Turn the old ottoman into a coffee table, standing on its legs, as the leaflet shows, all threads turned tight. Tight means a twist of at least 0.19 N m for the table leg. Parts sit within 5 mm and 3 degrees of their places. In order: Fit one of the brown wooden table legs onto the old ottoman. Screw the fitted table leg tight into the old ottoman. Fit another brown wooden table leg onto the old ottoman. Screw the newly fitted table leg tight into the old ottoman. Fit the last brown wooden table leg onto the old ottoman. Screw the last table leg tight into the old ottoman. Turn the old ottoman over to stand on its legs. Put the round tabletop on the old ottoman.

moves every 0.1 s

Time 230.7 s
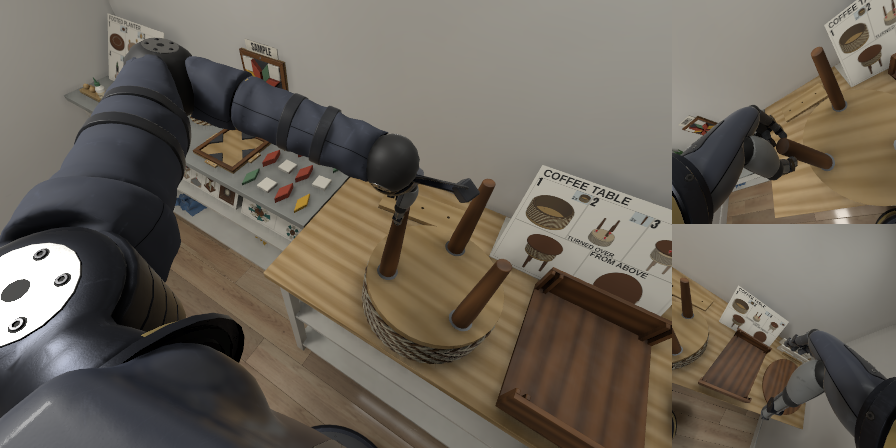C552 R619549261500600500562500578096t515488623i521606624m504606625r487607622l472604602e623541175 L533619351501600499465500406019t515477625i515429625m506457574r490460566l479461559e446553352 E537552

L500501500500448501500e554501504
L500500500500449502500e552501501
L500500499500452502500e546496499
Re500501500 L500500499500460501500e539485497
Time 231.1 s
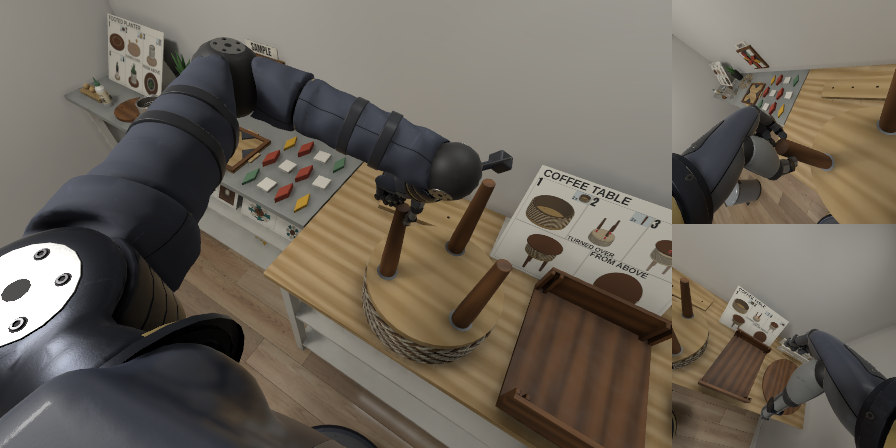C552 R619549261500600500562500578096t515488623i521606624m504606625r487607622l472604602e623541175 L533619351501600500536500407019t515477625i515429625m506457574r490460566l479461559e466553352 E537552

L500499500500471501500e528481496
L500499500500485501500
hold
hold
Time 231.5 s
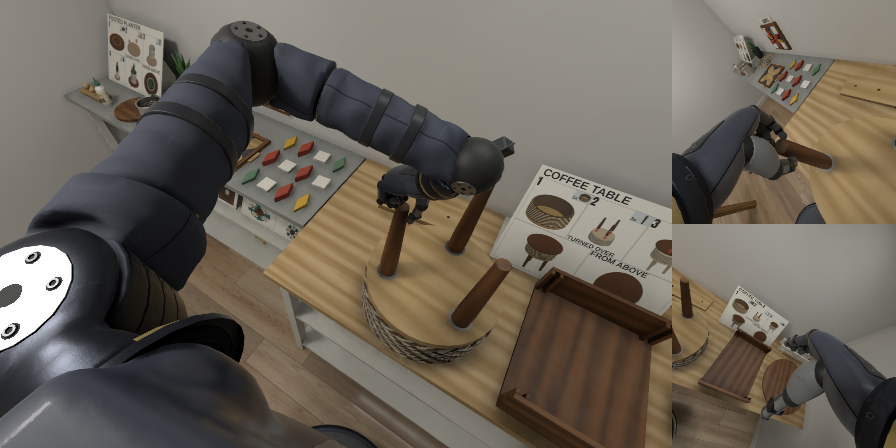C552 R619549261500600500562500578096t515488623i521606624m504606625r487607622l472604602e623541175 L534619351500600500554500416019t515477625i515429625m506457574r490460566l479461559e473549351 E537552

hold
hold
L500500499500501500500t500492499i500506500
L500500499500503500500t500488499i501511500
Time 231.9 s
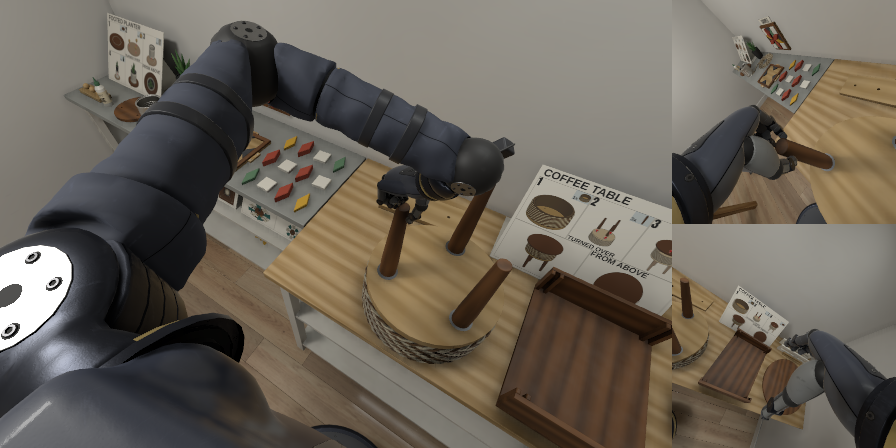C552 R619549261500600500562500578096t515488623i521606624m504606625r487607622l472604602e623541175 L533619351500600500552500415014t515473624i515432625m506457574r490460566l479461559e474549351 E537552

L499500500500504500500t500489500i501511500
L499500501500506500500t501493498i501506498m500500499
L499500501500508500500t502480492i503518492m500500497r500499498l500500498
L499501500500512500500t503468485i505529486r500500497l501500497
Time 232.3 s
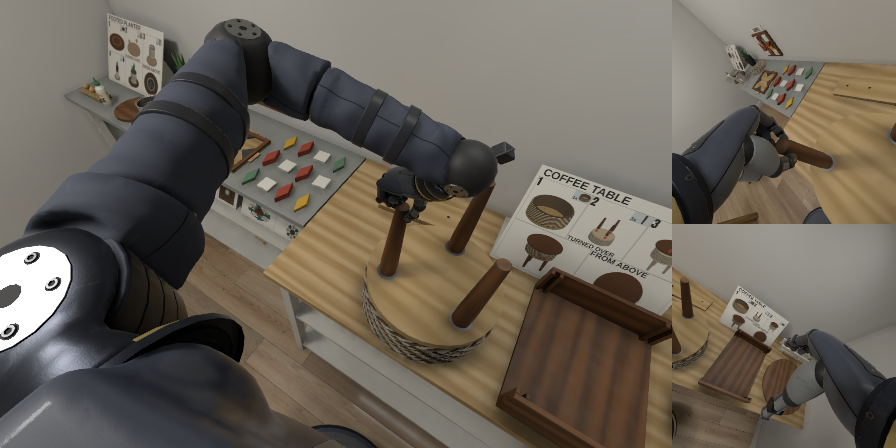C552 R619549261500600500562500578096t515488623i521606624m504606625r487607622l472604602e623541175 L533619351500600500543500410010t517471624i516435625m506457572r490460565l479461558e472548352 E537552

L499500501500527500500t502467485i505530486m500500497e480491502
L499499501500542500500t501469488i504527489m500500497r500500497l501499497
L499499501500550500500t502467486i504530487m500500497r500500497e458490501
L499499501500551500500m500500497l500500498
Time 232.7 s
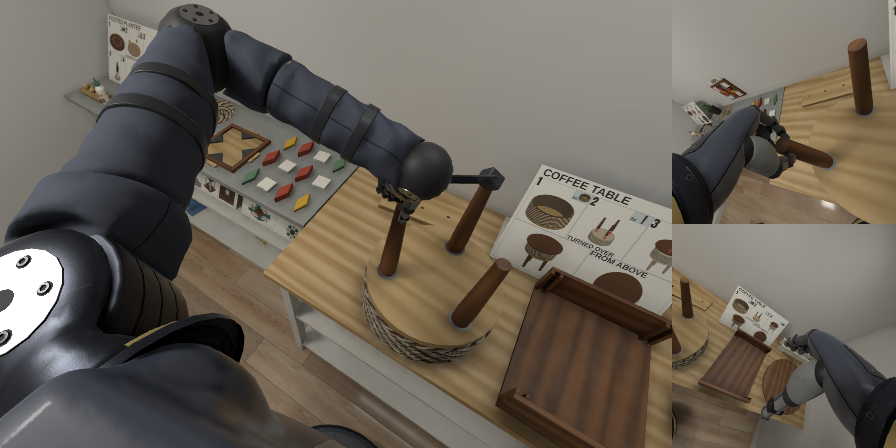C552 R619549261500600500562500578096t515488623i521606624m504606625r487607622l472604602e623541175 L533619351499600500483500401009t515470624i518435625m506457569r490460561l479460555e460545353 E537552

L499500501500551499500t504467485m500500497r500500497l500500498e451495496
L499500501500552499500m500500497l500500498
L499499501500552500500
L499500501500550500500t502467486i505531486m500500497r500499498l500499498e469489492
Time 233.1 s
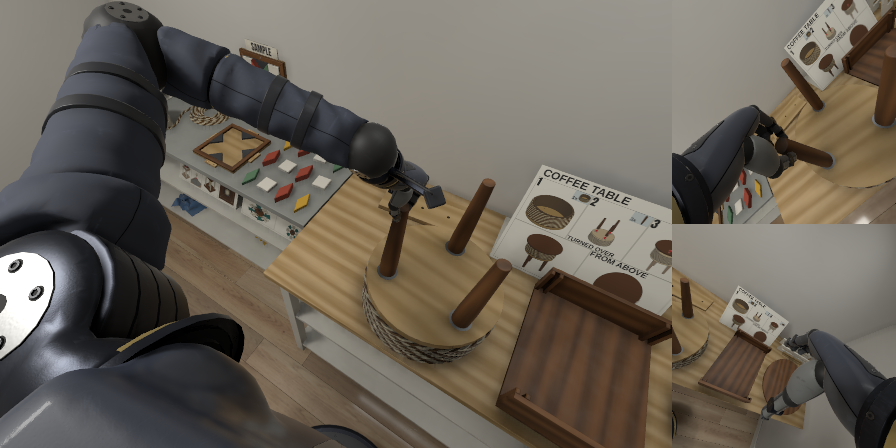C552 R619549261500600500562500578096t515488623i521606624m504606625r487607622l472604602e624541175 L533619351498600501420499440009t517470624i516435625m506457565r490460559l479460553e441544351 E537552

L499500501499541499500
L500500501499532499500
L500500501499528499500m500499499r500499499l500499499e498487497
L499499501500527499500
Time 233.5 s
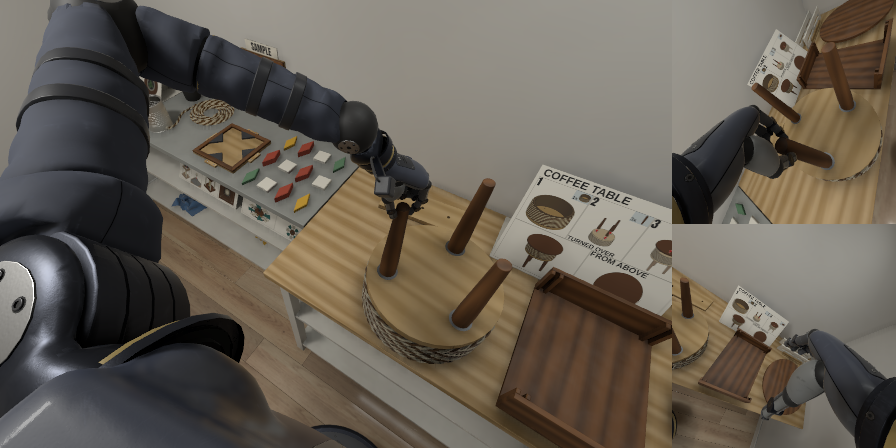C552 R619549261500600500562500578096t515488623i521606624m504606625r487607622l472604602e623541175 L533619351500600500401500484009t517470624i516435625m506456563r490459557l478459551e437537349 E537552

L500499501500526500500e498508501
L500500501500526500500m500499500r499499499
L499500501500526500500
L500500501500529500500
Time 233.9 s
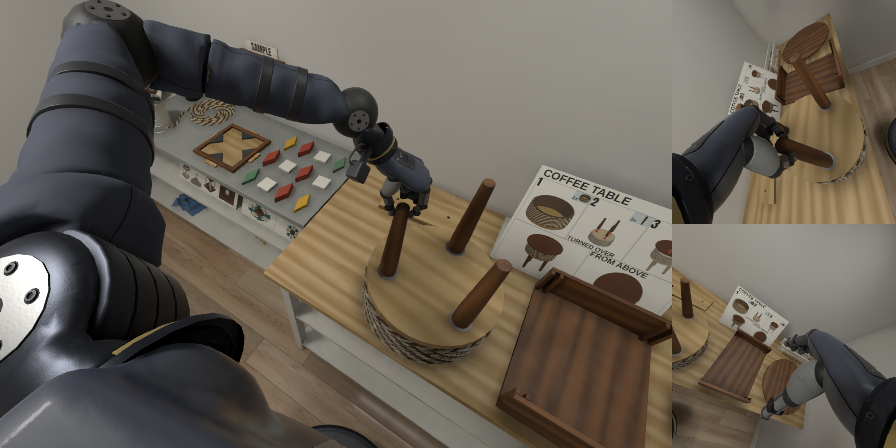C552 R619549261500600500562500578096t515488623i521606624m504606625r487607622l472604602e623541175 L533619351500600501402500518010t517470624i516434625m506455563r490458556l478458551e436543350 E537552

L500500501499536500500
L500500501499541500500
L500500501500546500500e531513507
L500500500500550500500
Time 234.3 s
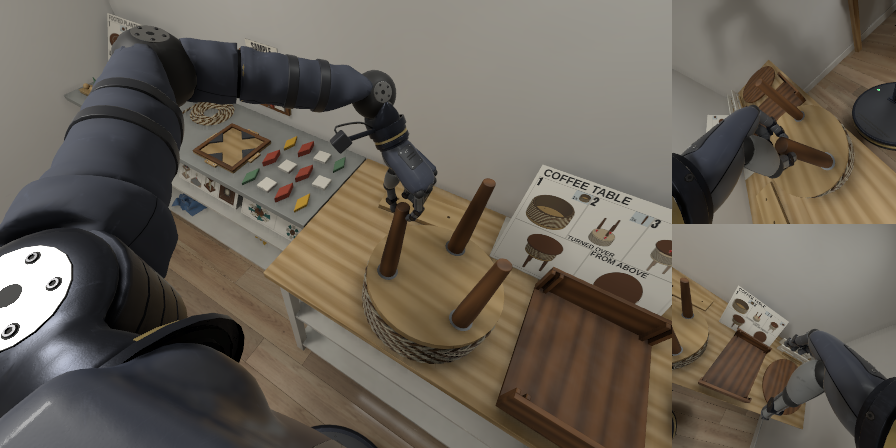C552 R619549261500600500562500578096t515488623i521606624m504606625r487607622l472604602e624541175 L533619351501600501435500576010t517470624i516434625m506455563r490458556l478458551e445550352 E537552

L500500500500551501500e545506505
L500499500500551501500
L500500500500552501500
L500500500500552501500e548501497
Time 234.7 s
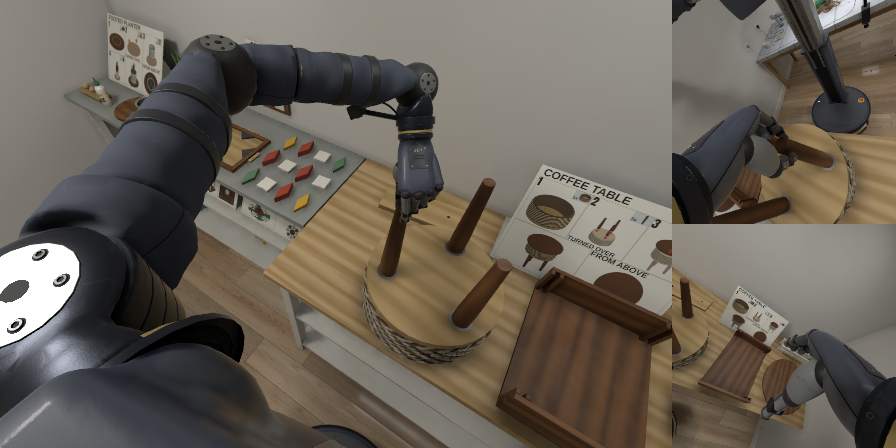C552 R619549261500600500562500578096t515488623i521606624m504606625r487607622l472604602e623541175 L533619351501600500505500600010t517470624i516435625m506455563r490458556l478458551e463553353 E537552

L499500500500552501500
L499500500501551501500e539497494
L500499500501544501500t501470488i505530487r500499500
L500499500501534501500t501470487
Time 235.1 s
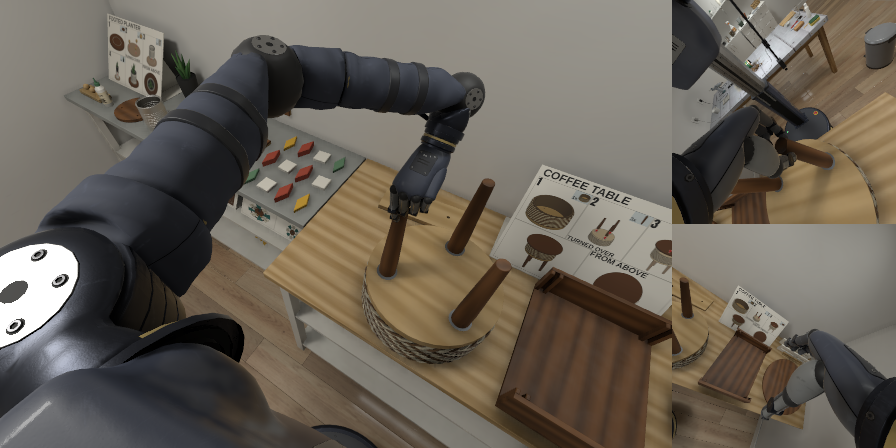C552 R619549261500600500562500578096t515488623i521606624m504606625r487607622l472604602e623541175 L533619351501600500562500578010t516470624i515435625m506455563r490458556l478458551e479552350 E537552

L499499500500520501500t501468486i505532486
Li506532486
Lt500474490i504526490
Lt501474490
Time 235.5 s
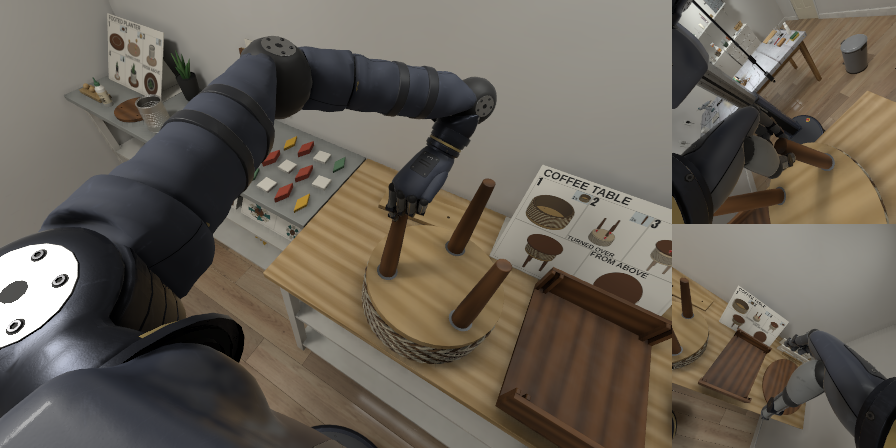C552 R619549261500600500562500578096t515488623i521606624m504606625r487607622l472604602e623541175 L533619351500600499575500566010t514470624i515435625m506455563r490457556l478458551e482552349 E537552

Lt502477492i505523492
Lt501484495i503517495m500500499r500499499
Lt501486496i503514496
L499499499t501484495i501516495
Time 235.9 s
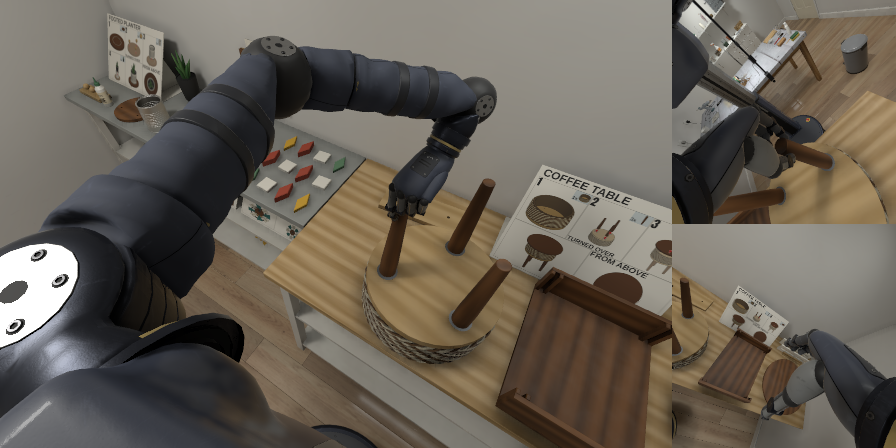C552 R619549261500600500562500578096t515488623i521606624m504606625r487607622l472604602e623541175 L533619351500600499575500566011t514471624i516434625m506455562r490456556l478458551e482552349 E537552

Lt501485496i502514496
Lm500500501
hold
L500499499
Lt501491498i501508498e500495499
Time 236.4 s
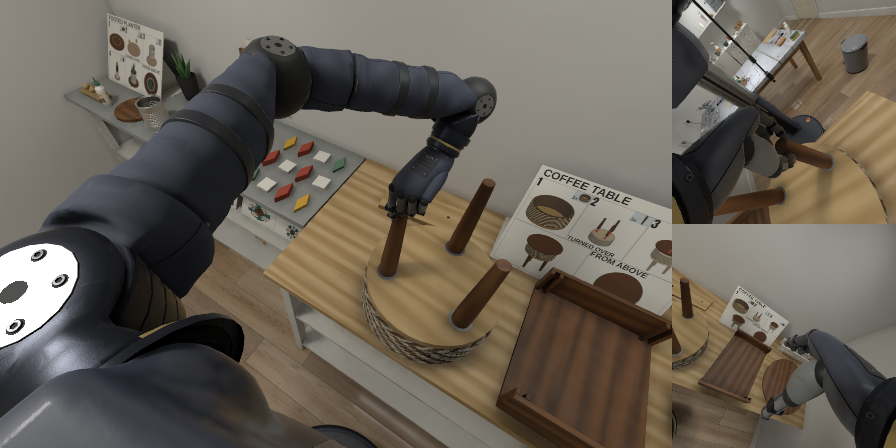C552 R619549261500600500562500578096t515488623i521606624m504606625r487607622l472604602e623541175 L533619351500600499575500566011t515471624i516435625m506455563r490456555l478458551e481552349 E537552

L499499499500498500500t500499500i500501500m500500499
L500499499500494500500t500501500i500499500
L500499499500490500500t500502500i500497500
L499500500500480500500t500503500i500496500
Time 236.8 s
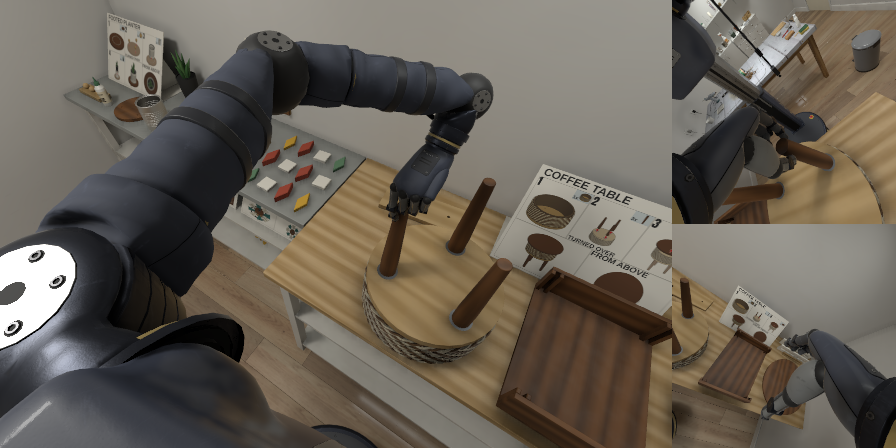C552 R619548261500600500562500578096t515488623i521606624m504606625r487607622l472604602e623541175 L533618351500600500567500575015t514474625i516432625m506455562r490456555l478458551e481551349 E537552

L499500500500465500500i500497500
L499500500500454499500i500499500e468503507
L499500501500449499500t500502500m500501504r500501502l500501501
L499500501500448500500i499500500m500502507r500503504l501502505e456499505
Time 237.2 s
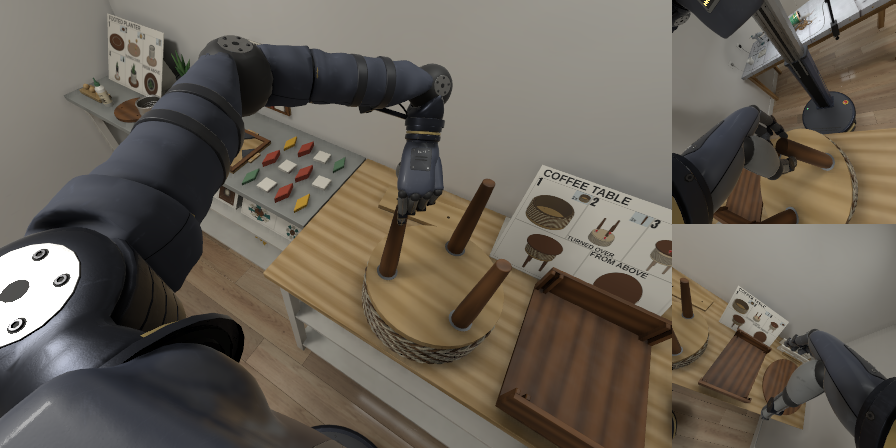C552 R619549261500600500562500578096t515488623i521606624m504606625r487607622l472604602e623541175 L533619351500600500505500600018t514476625i516430625m506456564r490457557l478459551e469553352 E537552

L499500500500449500500m500502508r500503507l500501504
Re500500499 L500499499500449499500t501500500m500501507r500501504l500501503e452495499
L500499499500449499500m500500505r500500502l500500502
L500499499500449499500m500499503r500500502e456490494
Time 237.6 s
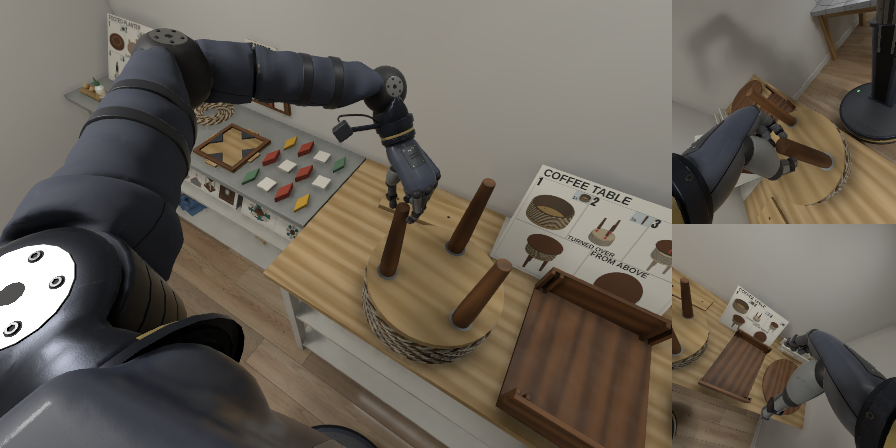C552 R619549261500600500562500578096t515488623i521606624m504606625r487607622l472604602e623541175 L533619351499600500435499576018t515477625i515430625m506457572r490459562l478460556e449551352 E537552

L499500500500450499500l501500502
L500499500500454499500m500499501r500500502
L500500499501463499500m500500501r500500502l500500502e483481494
L501500499501470499500r500500502l500500502e495476496
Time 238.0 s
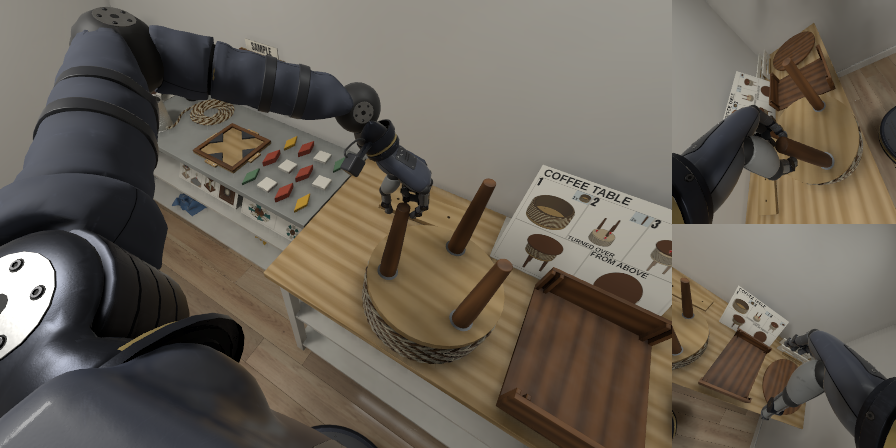C552 R619549261500600500562500578096t515488623i521606624m504606625r487607622l472604602e624541175 L533619351500600501403500524018t515477625i515430625m507456574r490459564l478460558e437545350 E537552

L501499500500473500500
L500499499500474500500r500500501e497486497
L500500499500474500500l501501501e495502499
L500500499500473500500e492514500
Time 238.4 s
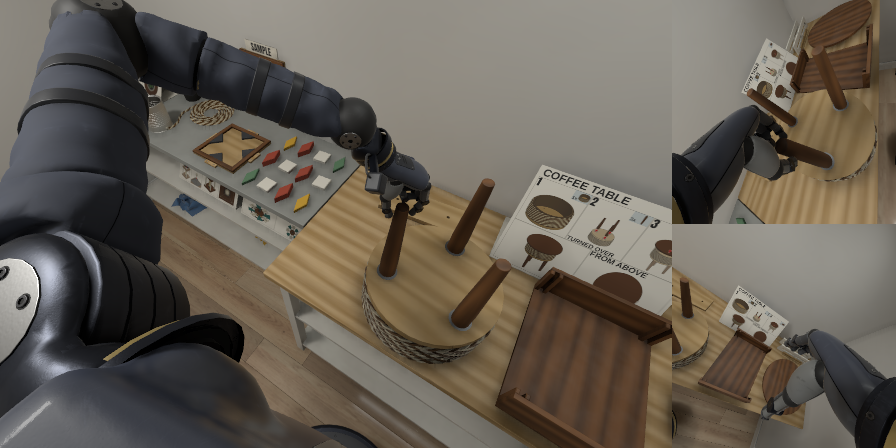C552 R619549261500600500562500578096t515488623i521606624m504606625r487607622l472604602e623541175 L533619351499600500401499485018t515477625i515430625m507457574r490459566l479461559e435540349 E537552

L499500500500472500500e494521501
L499501501500467500500e500525502
L501499502500461500500
L502500500500455500500
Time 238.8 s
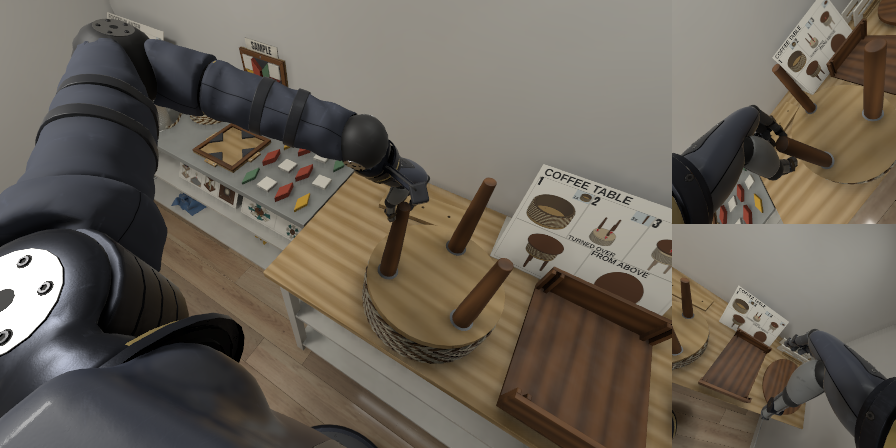C552 R619548261500600500562500578096t515488623i521606624m504606625r487607622l472604602e624541175 L533618351499600500417499445018t515477625i515430625m507457574r490459566l479461560e436547350 E537552

L502499500501451500500
L501500500501450500500e545503508
L500500500500449500500
L500500500500448501500
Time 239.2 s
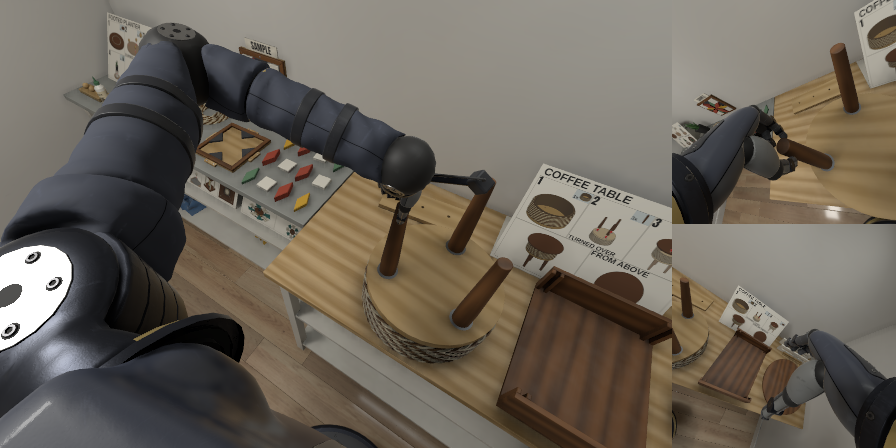C552 R619548261500600500562500578096t515488623i521606624m504606625r487607622l472604602e623541175 L533618351501600500485500401018t515477625i515430625m507457574r490459566l479461560e452550353 E537552

L500501500500449502500e550507502
L500501499500453502500e545502499
Re500499500 L500501499500460501500e537490496
L500500499500472501500e527485496
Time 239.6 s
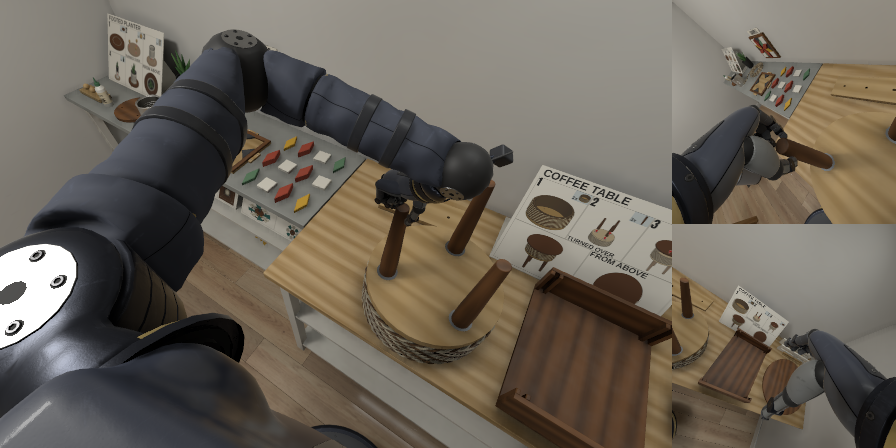C552 R619549261500600500562500578096t515488623i521606624m504606625r487607622l472604602e623541175 L533619351500600500547500412018t515477625i515430625m507457574r490459566l479461560e470551352 E537552

L500499500500487501500
hold
hold
L499500500
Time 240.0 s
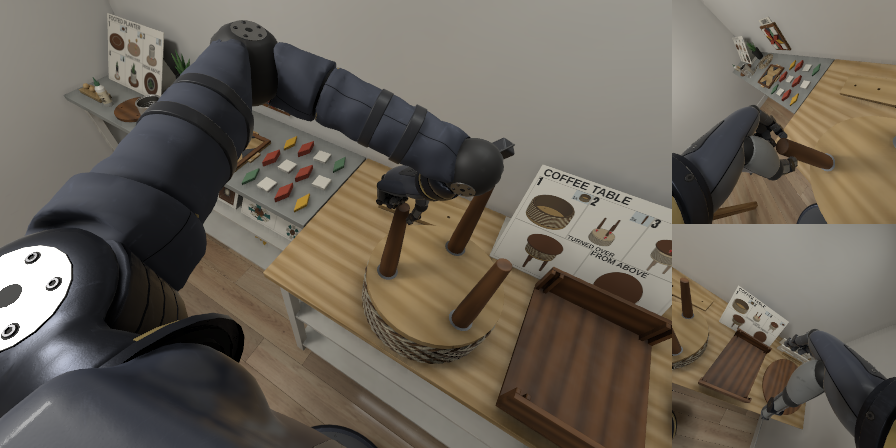C552 R619549261500600500562500578096t515488623i521606624m504606625r487607622l472604602e624541175 L533619351500600500553500415018t515477625i515430625m507457574r490459566l479461560e474549351 E537552

hold
hold
hold
L500501500
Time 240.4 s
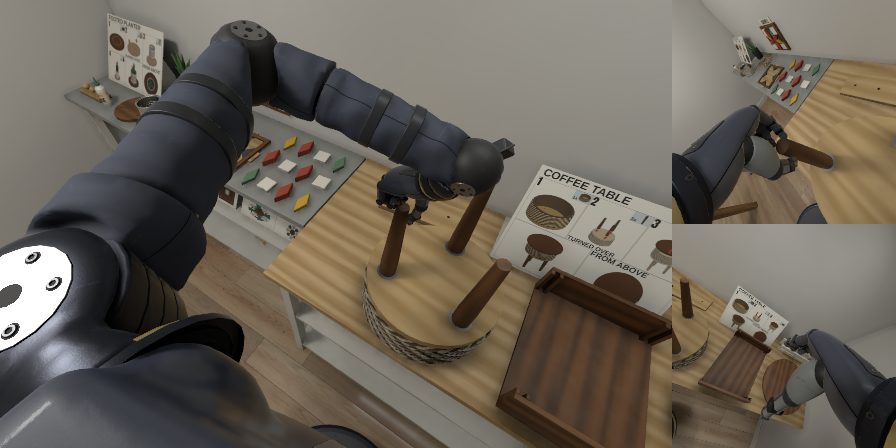C552 R619549261500600500562500578096t515488623i521606624m504606625r487607622l472604602e623541175 L533619351500600500553500415018t515477625i515430625m507457574r490459566l479461560e473549351 E537552

hold
hold
hold
L501499500t500496500i500503500
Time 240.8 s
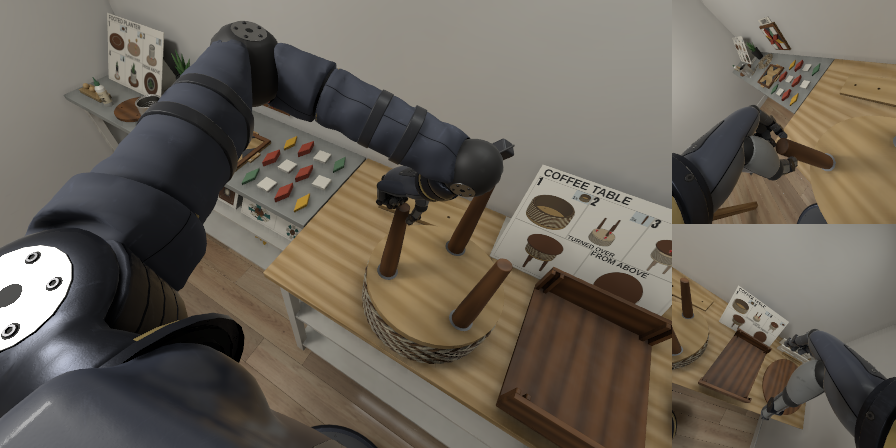C552 R619549261500600500562500578096t515488623i521606624m504606625r487607622l472604602e623541175 L533619351500600500553500415018t515477625i515430625m507457574r490459566l479461560e474549351 E537552

L501499501500501500500t500488500i501512500
L500499501500503499500t501491498i501508498l500500499
L499500500500506500500t502480494i503518494m500500497r500500497l500500498
L499500500500508500500t504469487i505528487l501500497
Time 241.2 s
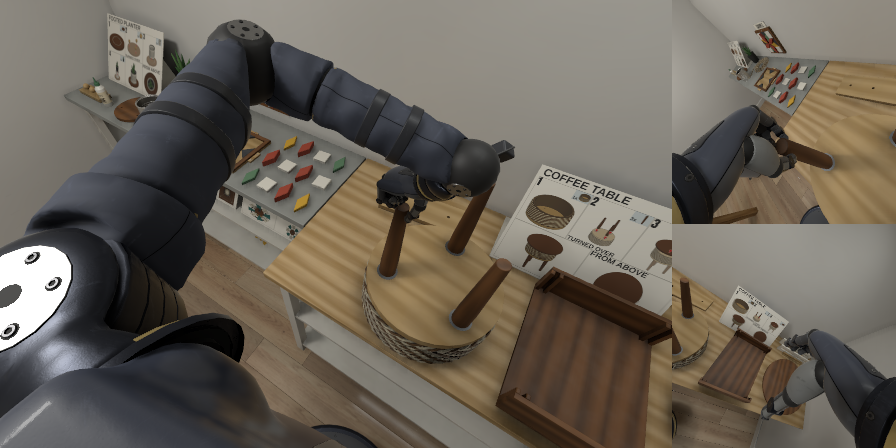C552 R619549261500600500562500578096t515488623i521606624m504606625r487607622l472604602e623541175 L533619351500600500549500413011t516472625i516435625m507457573r490459565l479461559e473548351 E537552

L500499501500512500500t503466485i505531486m500500497r500500497
L500499501500527500500t502466485i506532485m500500497r500500497l501499497e481491502
L499499501500542500500m500500497r500500497
L499499501500550499500m500500497l500500498e457490501
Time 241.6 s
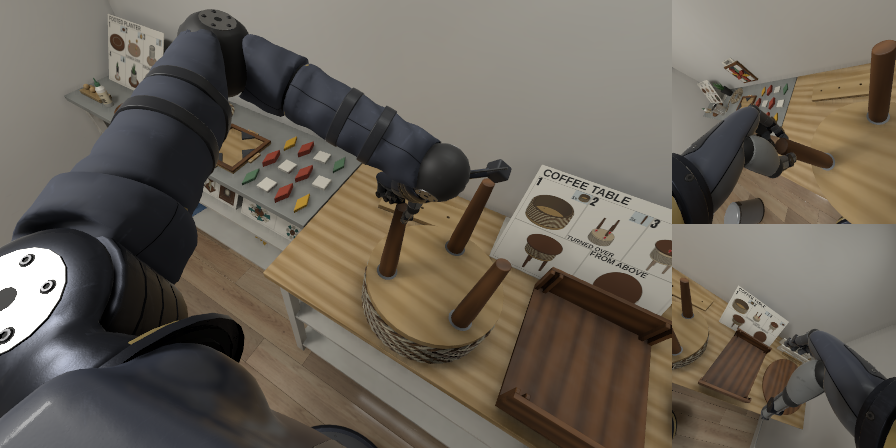C552 R619549261500600500562500578096t515488623i521606624m504606625r487607622l472604602e623541175 L533619351499600500503500400009t516470624i516435625m507456569r490459561l479460555e465546353 E537552

L499500501500551499500m500500497r500500497l500500498
L500500501500551499500
L500500501500552500500m500500497r500499497l500499498e452496494
L500500501500552500500
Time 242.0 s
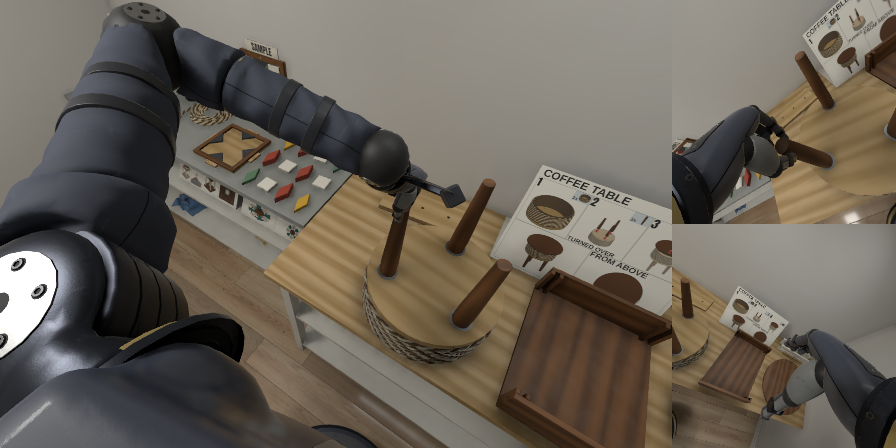C552 R619549261500600500562500578096t515488623i521606624m504606625r487607622l472604602e624541175 L534619351499600500433499426009t516470624i516435625m507456565r490459558l479460553e446544352 E537552

L500500501499550499500e468489492
L500500501499542499500m500499498r499499499l500499499
L500500501500533499500e494487496
L500500501500529499500
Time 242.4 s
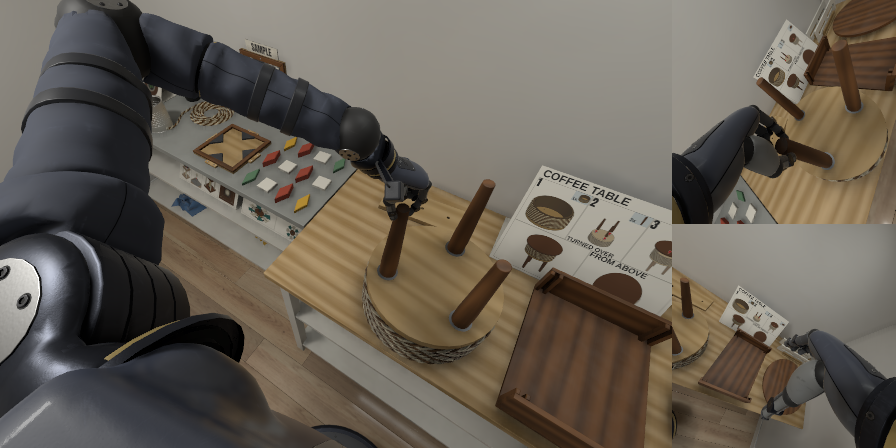C552 R619549261500600500562500578096t515488623i521606624m504606625r487607622l472604602e624541175 L534620351499600500403499475010t516470624i516435625m507455563r490458557l478459552e437539349 E537552

L500499501500527500500r500499499l500499499
L500499502500526500500e499510501
L501500502499526500500
L500500501499526499500
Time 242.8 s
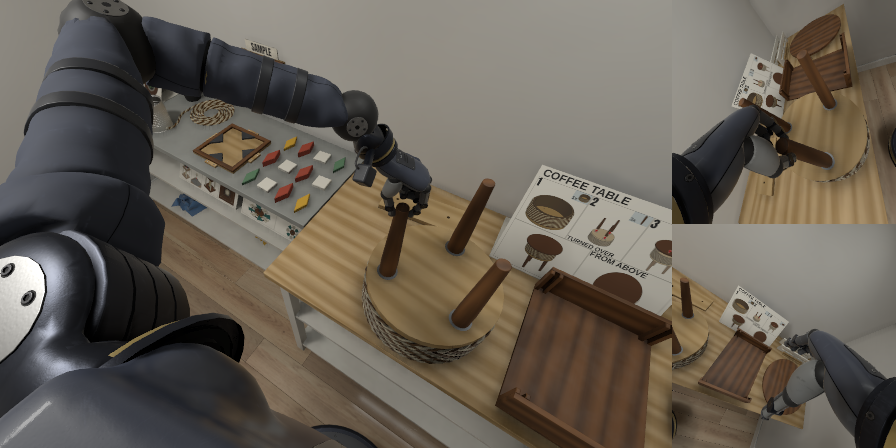C552 R619549261500600500562500578096t515488623i521606624m504606625r487607622l472604602e624541175 L534619351499600500401499513010t516470624i517435625m507455563r490457556l478458551e437541350 E537552

L500500501500530500500
L501499501500536500500
L501500501499542500500
L500500501499546500500e532513507
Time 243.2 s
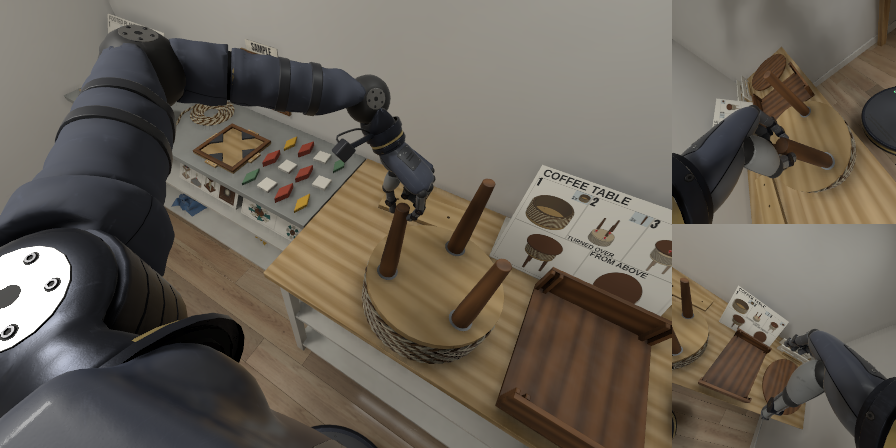C552 R619549261500600500562500578096t515488623i521606624m504606625r487607622l472604602e623541175 L533619351500600501423499563010t516470624i517435625m507455563r490457556l478458551e441550351 E537552

L500499501499550500500
L501499501500551500500e545507505
L501500500500551501500
L501499500500552501500e550502499
